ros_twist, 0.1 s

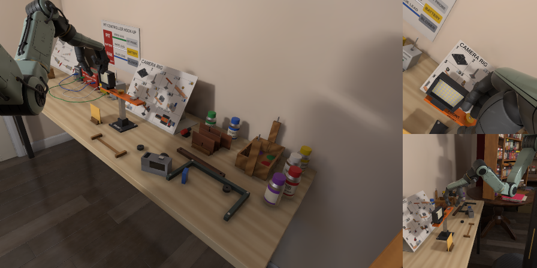R 130 666 1073, 13 8 -99, 72 68 15, 25, tips 20 33 149, 31 78 150, 8 78 150, -13 48 79. Base. Camera 405 -323 1354, 18 85 -50, 98 -15 11

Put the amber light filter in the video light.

twist: {linear: {x: -0.013, y: -0.125, z: -0.214}, angular: {x: 0.09, y: -0.13, z: 0.01}}
gripper: {position: 0.020}
thumb: {thumb_x: 0.000, thumb_y: -0.009, thumb_z: 0.003}
index: {index_x: 0.000, index_y: 0.000, index_z: 0.000}
middle: {middle_x: 0.000, middle_y: 0.000, middle_z: 0.000}
ring: {ring_x: 0.000, ring_y: 0.000, ring_z: 0.000}
cmd_vel: {linear: {x: 0.000, y: 0.000}, angular: {z: 0.00}}
